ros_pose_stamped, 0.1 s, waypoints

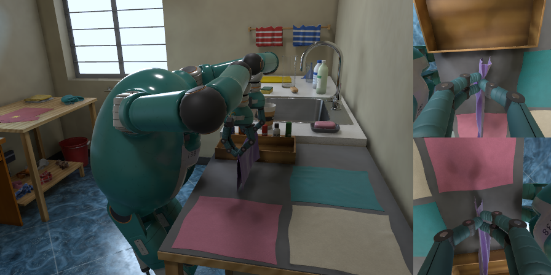R 324 -111 140, -1 1 -100, -100 4 1, 0, tips 0 -7 143, 12 5 143, -12 2 145. L 334 75 141, 0 0 -100, 100 -5 0, 0, tips 0 2 143, 12 -9 145, -12 -10 145. Base. Camera 516 -1000 524, -29 89 -35, 95 30 -4
right_pose: {position: {x: 0.3237, y: -0.1111, z: 0.1399}, orientation: {x: 0.692, y: -0.722, z: -0.006, w: 0.001}}
right_gripper: {position: 0.0000}
right_thumb: {thumb_x: 0.0000, thumb_y: -0.0075, thumb_z: 0.1426}
right_index: {index_x: 0.0115, index_y: 0.0046, index_z: 0.1434}
right_middle: {middle_x: -0.0115, middle_y: 0.0016, middle_z: 0.1449}
left_pose: {position: {x: 0.3337, y: 0.0752, z: 0.1410}, orientation: {x: 0.724, y: 0.690, z: 0.003, w: 0.000}}
left_gripper: {position: 0.0000}
left_thumb: {thumb_x: 0.0000, thumb_y: 0.0018, thumb_z: 0.1430}
left_index: {index_x: 0.0115, index_y: -0.0093, index_z: 0.1453}
left_middle: {middle_x: -0.0115, middle_y: -0.0103, middle_z: 0.1452}
base: {forward: 0.0000, left: 0.0000, turn_left: 0.000}

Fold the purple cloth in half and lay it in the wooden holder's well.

right_pose: {position: {x: 0.3242, y: -0.1118, z: 0.1606}, orientation: {x: 0.696, y: -0.718, z: -0.005, w: 0.000}}
right_gripper: {position: 0.0002}
right_thumb: {thumb_x: 0.0000, thumb_y: 0.0044, thumb_z: 0.1364}
right_index: {index_x: 0.0115, index_y: -0.0022, index_z: 0.1403}
right_middle: {middle_x: -0.0115, middle_y: -0.0099, middle_z: 0.1393}
left_pose: {position: {x: 0.3426, y: 0.0775, z: 0.1611}, orientation: {x: 0.719, y: 0.695, z: 0.000, w: -0.004}}
left_thumb: {thumb_x: 0.0000, thumb_y: -0.0106, thumb_z: 0.1358}
left_index: {index_x: 0.0115, index_y: 0.0023, index_z: 0.1406}
left_middle: {middle_x: -0.0115, middle_y: -0.0007, middle_z: 0.1409}
base: {forward: 0.0000, left: 0.0000, turn_left: 0.001}
